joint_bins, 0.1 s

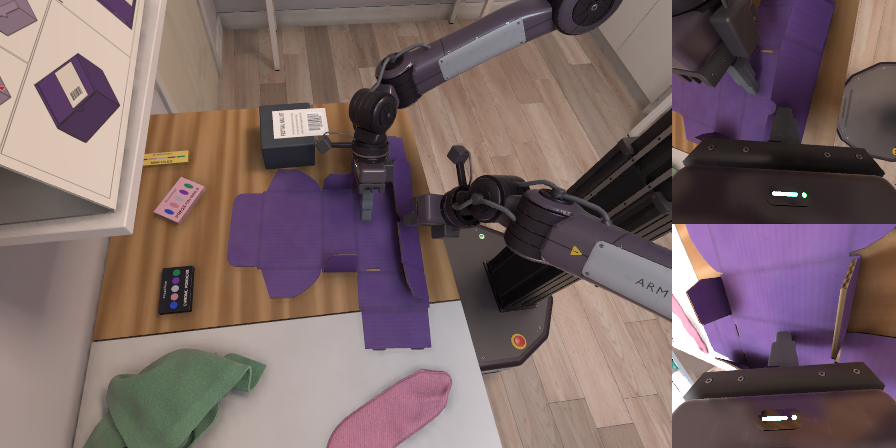R joints 7 -7 7 56 -42 -55 36, 436 -38 15, 6 51 -86, -8 -85 -51, 0. L joints 16 30 -73 89 -9 -38 -6, 359 3 47, 35 -34 -87, -93 -2 -36, 0. Torso joints 931. Base. Camera 569 315 668, -9 -46 -88, -99 13 4

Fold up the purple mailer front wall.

128 128 128 128 128 128 128 1 128 127 128 125 128 130 128 0 128 128 128 128
